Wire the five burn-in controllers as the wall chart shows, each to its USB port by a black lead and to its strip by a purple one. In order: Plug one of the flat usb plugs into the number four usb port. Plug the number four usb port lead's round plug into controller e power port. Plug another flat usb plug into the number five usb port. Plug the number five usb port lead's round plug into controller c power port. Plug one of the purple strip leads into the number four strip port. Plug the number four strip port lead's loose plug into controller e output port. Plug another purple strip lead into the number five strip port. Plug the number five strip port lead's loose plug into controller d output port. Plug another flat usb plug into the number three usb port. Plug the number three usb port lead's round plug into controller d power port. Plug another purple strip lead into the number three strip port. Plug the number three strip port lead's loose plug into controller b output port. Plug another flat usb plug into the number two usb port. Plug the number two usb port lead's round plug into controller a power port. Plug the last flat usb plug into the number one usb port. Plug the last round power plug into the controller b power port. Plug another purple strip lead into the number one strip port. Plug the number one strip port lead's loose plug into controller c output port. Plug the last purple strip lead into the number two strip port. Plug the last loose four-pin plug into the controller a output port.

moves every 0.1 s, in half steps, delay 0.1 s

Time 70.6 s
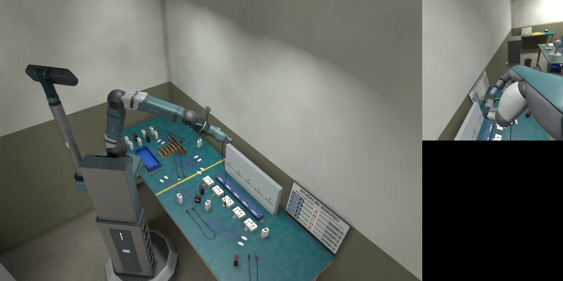C540 R526745533563565542552504415005t516531609i518556611m506545562e391696554

B508499423
B508499422
B507499422
B507499425
B507499431
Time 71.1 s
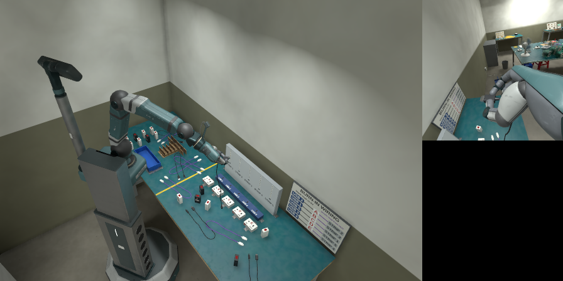C540 R519745494572565522526504403005t516531609i518556611m506545562e395697552

Ri505479484m500500501 B506499439
B505499449
R500498500 B503499459
Ri505479484 B502499471
B501499484
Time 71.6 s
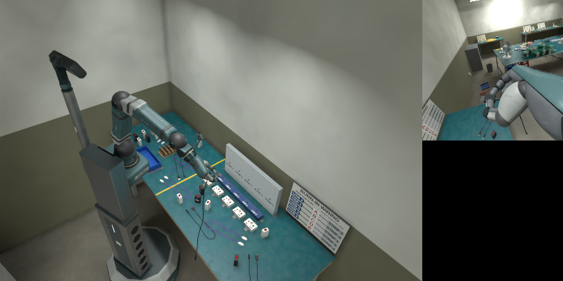C540 R509745472575565509509504400005t516531609i518556611m506545563e396696550

R500500502
Rt500512492i505478483
Rt500510493i505479484
hold
hold
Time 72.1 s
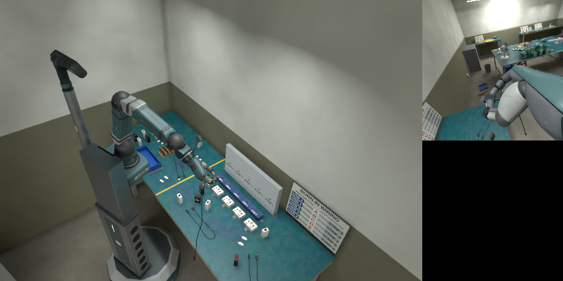C540 R508745471575565509508504400005t516531609i518556611m506545563e396696550

hold
B500500500
hold
hold
hold
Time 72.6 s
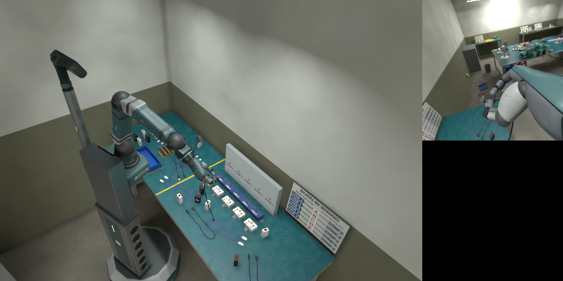C540 R508745471575565509508504400005t516531609i518556611m506545563e396696550

hold
hold
hold
hold
hold
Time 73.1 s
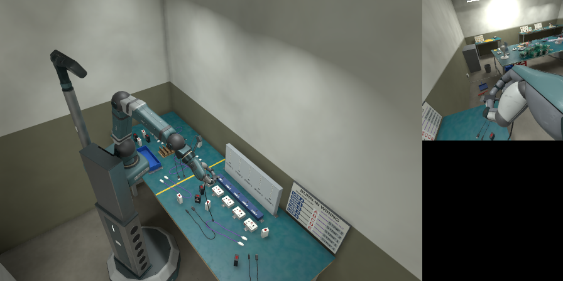C540 R508745471575565509508504400005t516531609i518556611m506545563e396696550

hold
hold
hold
R511502498
R526506492500498500500
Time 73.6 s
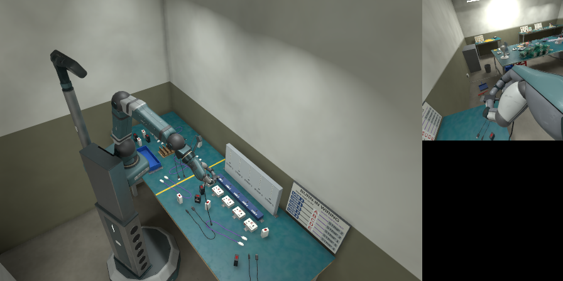C540 R509745471575565509508504400005t516531609i518556611m506545563e397697550

R549514486500496500500
R566518482500496500500
R570524481500496500500t500512492i505478483
R565526484500496498500t500515490i506476480
R546528491t500518488i506474477
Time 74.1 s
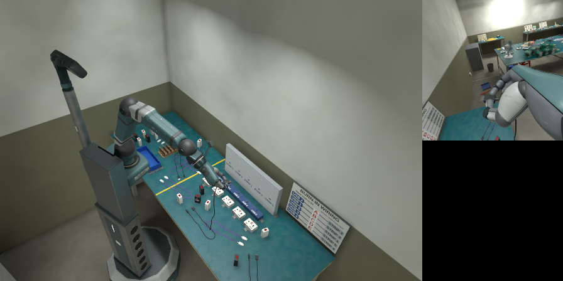C540 R524750467575565512512505401005t516531609i518556611m506545563e410702541

R525526494t501521486i507472474
R509526497i506473475
R502530500t500516489i505475479m500500499
R500536502t500512492i505478483m500501498
R502544502t499511493i504479484m500500499
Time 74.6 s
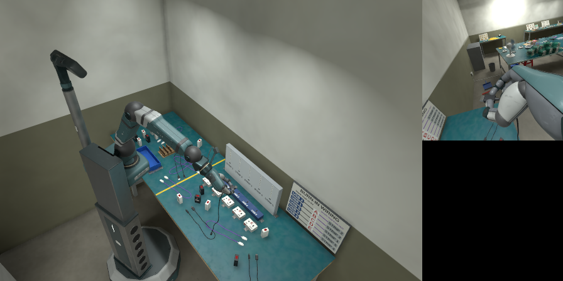C540 R528758466575565512512505401005t517531609i519556611m506545562e413704539

R503562505500498500500
R505578509
R507590517500496502500
R512596524498494502500
R521588534495490503500
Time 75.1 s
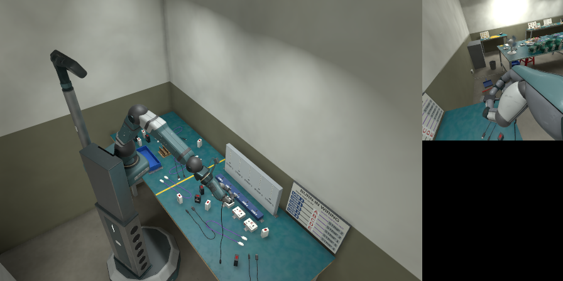C540 R530778470574565514515504401005t516531609i519556611m506545562e419707536

R529574545493486505500
R537556561489478508500
R543540572484474510500
R546530579482472509500
R547528583480470509500
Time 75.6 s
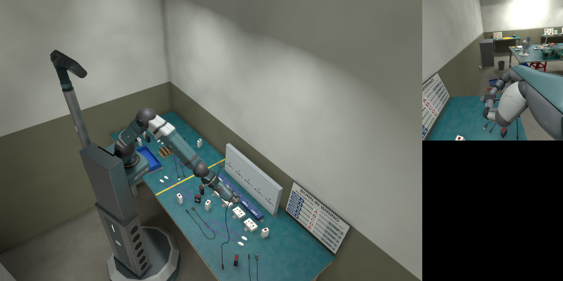C540 R539793485566572520534495406005t516531609i519556611m506545562e427711537

R547528585480470509500
R544526586480470509500
R540526590480470509500m500500501
R538526591480470509500
R536528591481470507500
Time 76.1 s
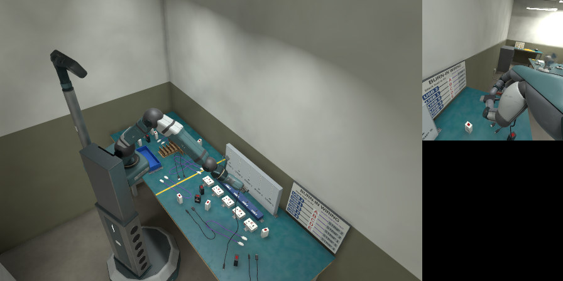C540 R550801508553582522559483421005t516531609i519556611m506545562e434715542

R533528593481470507500
R529526594479470507500
R527526596479470505500
R525526595479470505500
R521530595479470505500
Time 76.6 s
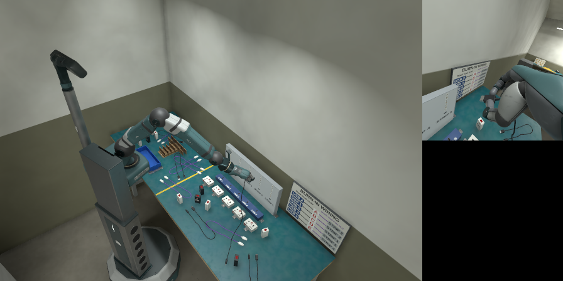C540 R557808531543588519579474445005t516531609i519556611m506545562e441719549

R518530588479470505500t500512492i505478483
R513534579477472502500t499511493i504480484
R508538564475472502500
R504542551475474502500
R503544543475476504500
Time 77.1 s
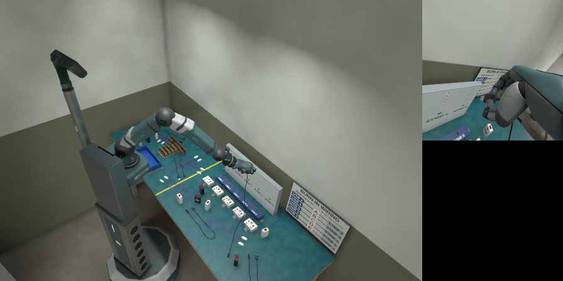C540 R560818549536593509591468474005t516531609i519556611m506545562e446723555

R502546537473476502500
R500548535471474501500
R498548534471476501500
R498546534473476502500
R498548534473476502500
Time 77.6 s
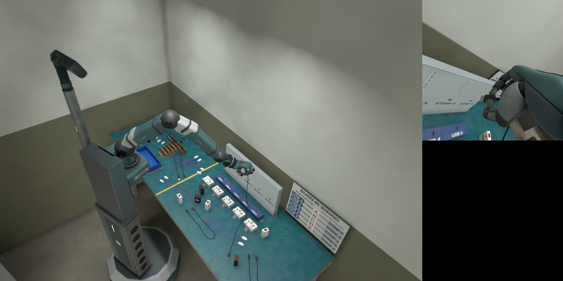C540 R560830557534594493594467503005t516531609i519556611m506545562e451729559

R499548532473476502500
R499550532474476500500
R499550530472476499500
R500554524472476499500
R504562515472476499500
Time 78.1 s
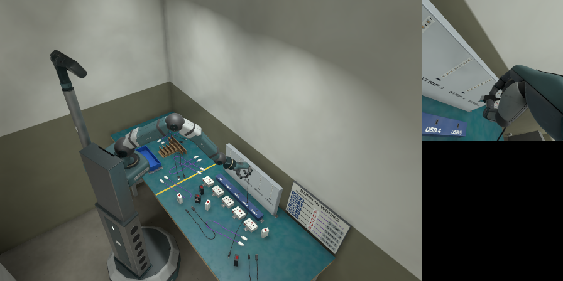C540 R560843564536590477591472532005t516531609i519556611m506545563e457737562

R506572503470478499500
R512578488470480499500
R514584478470482499500t500512492i504479483
R516586474470482499500
R518584477474484500500t501515490i505476480
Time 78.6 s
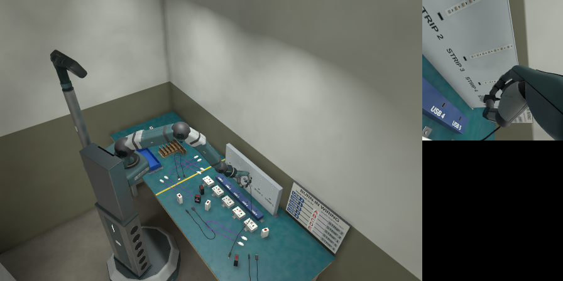C540 R563864560542582460583484554005t516531609i519556611m506545563e464755562

R517578481480488499500t501518488i505475478
R514570486486492500500t501521486i506473475
R507560493t502523484i507471472
R502552498t502526481i507470469
R500546500t502524483i507471471
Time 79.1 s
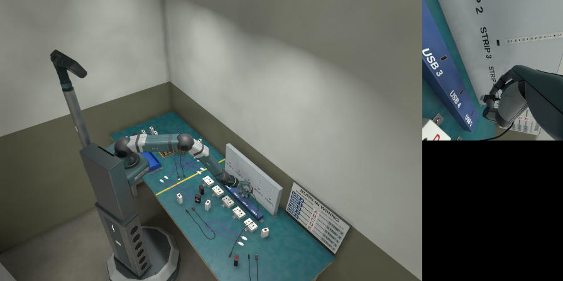C540 R566882557544577454579490560005t516531609i519556611m506545563e468772561

R500540500502502498500t501520486i506473475m500500499
R500528500t501516489i506475479m500501498
R500516500t500512492i504478483
R500508502t500510492i504479484
Rm500499501
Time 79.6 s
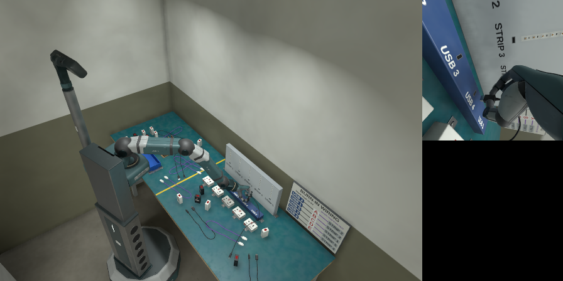C540 R566889557544577455580489559006t516531609i519556611m506546561e468779561

hold
hold
R500488500
R498472500
R498452498
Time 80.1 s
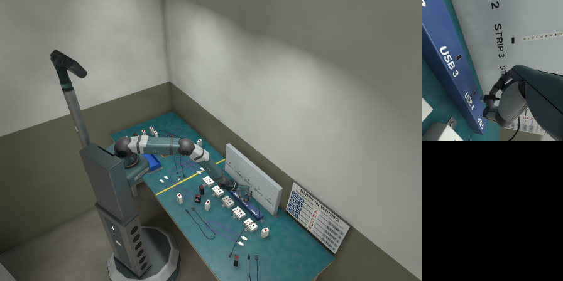C540 R566886557544577455580489559005t516531609i519556611m506545562e468776561

R497438493
R496426485504506501500t500512492i504479483m500500501
R494424475512512502500
R492430460518518501500t500511493i504480484
R492438452522524500500
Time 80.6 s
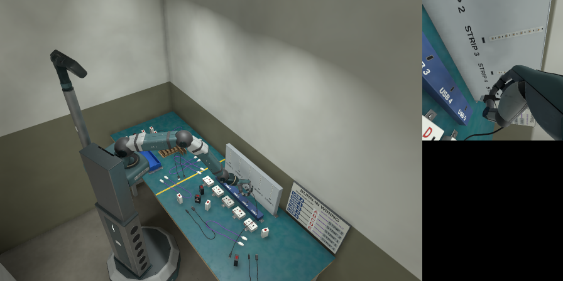C540 R565868552541580457584485552005t516531609i519556611m506545563e465759559

R488444447525526498500
R487444445525526498500
R485444445525526498500
R485444445525528498500
R483444446525526498500
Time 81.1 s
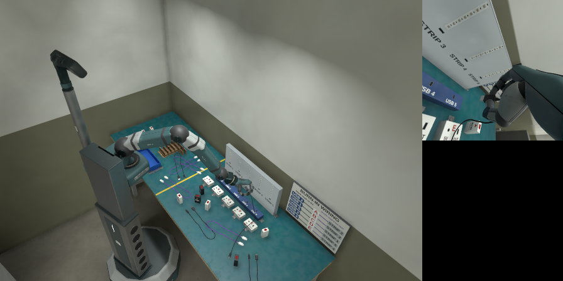C540 R561854539534588468593474526005t516530609i519556611m506545563e460746552

R483444446525526496500
R481444446525528496500
R480446448525528496500
R480446448525526496500
R478446448525526496500
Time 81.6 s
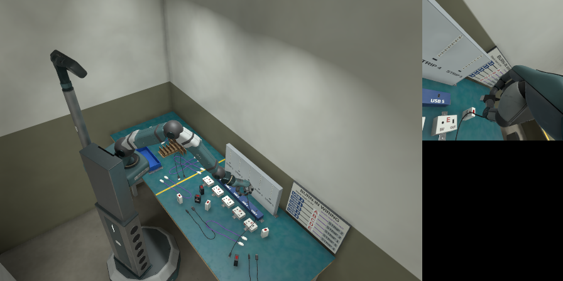C540 R556839526531593481595468496005t516530609i519556611m506545563e453735546

R478444448525526494500
R476444449525526494500
R478444452525526494500
R479444456524526492500
R482440465526524492500
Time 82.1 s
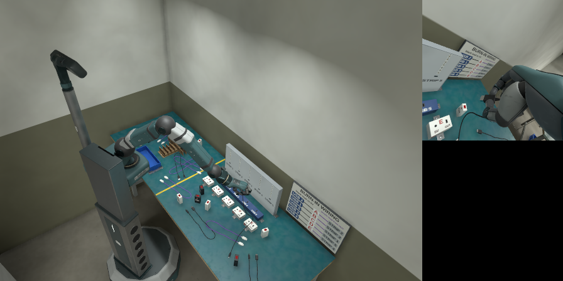C540 R550825514534594495588466466005t516530609i519556611m506545563e445725542

R484438473526524492500
R491434482528522492500
R495432491528522490500
R497430493528522490500
R497430495528522490500
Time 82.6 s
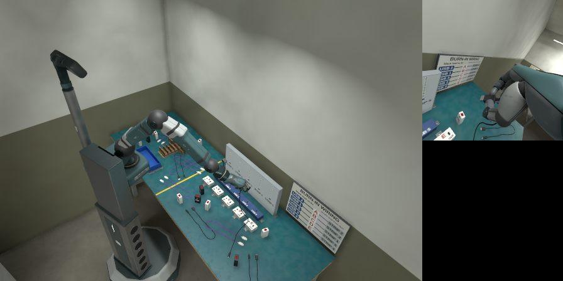C540 R548807511542590510575471441005t516530609i519556611m506545563e436716543

R499428496528520490500
R498428498528520490500
R498430498528520490500
R498430498528522490500
R498430498530522491500
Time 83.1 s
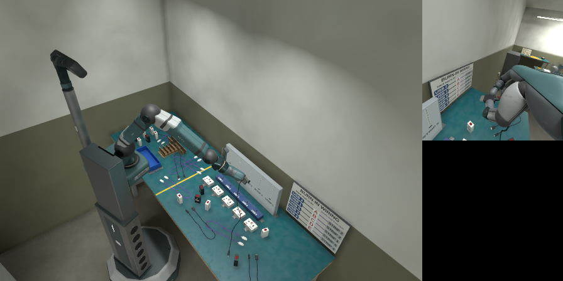C540 R548788511553581523560483422005t516530609i519556611m506545563e428710545

R498430500528520488500
R498430500528520488500
R496428497528520490500
R498428498524516492500
R498428500517512493500t500513491i504479483
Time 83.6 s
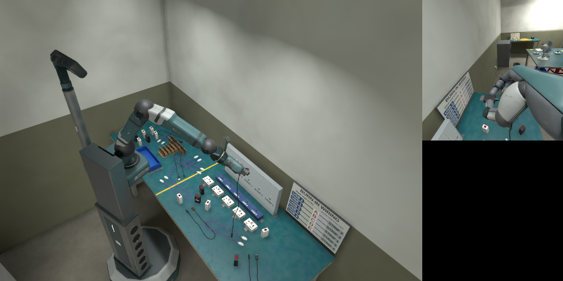C540 R548769511566568532544500410005t516530609i519556611m506545563e421705547

R500428500511508496500t500511493i504480485
R498428498507506497500
R497432493
R494438487500504500500
R485452467500506500500
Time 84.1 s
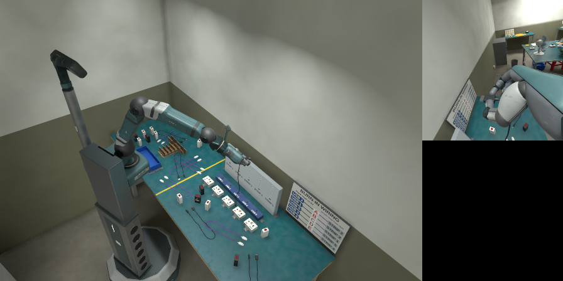C540 R547751509569565532539504408005t516530609i519556611m506545563e416703549

R472470447500510500500
R461488429500514500500
R449502415500516500500
R444508408500518500500
R442512409500518502500t500513491i504479483
